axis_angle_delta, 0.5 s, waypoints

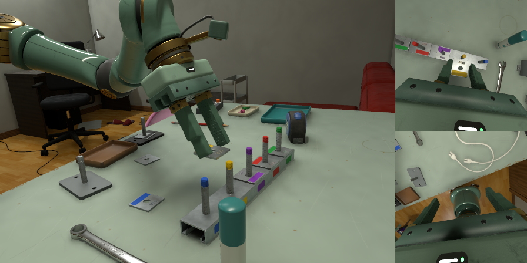R 474 -35 209, 0 0 -100, 0 -100 0, 110. L 740 261 93, 49 2 -87, 5 -100 0, 39. Camera 977 -63 241, -60 74 -31, 79 62 -6

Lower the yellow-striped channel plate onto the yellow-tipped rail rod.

right position: 0.0 0.0 0.0
left position: 0.4 -0.3 -0.1; rotation: -0.01 -0.05 -1.00 1.7; gripper: 2.9
